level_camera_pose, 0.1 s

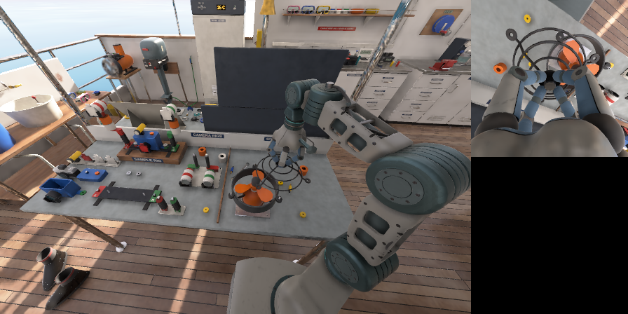R 184 442 426, 0 100 1, -93 0 38, 26, tips 0 -22 157, 22 0 158, 0 23 158, -23 0 158. Base. Head 9 45. Camera 735, 0 71 71, 100 0 0
R546611357500600501407500538026t500500500i500500500m500500500r500500500 B500500500 E500500

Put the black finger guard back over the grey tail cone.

R532610355500600500411500546011t500515492i477500487m500477487r523500487
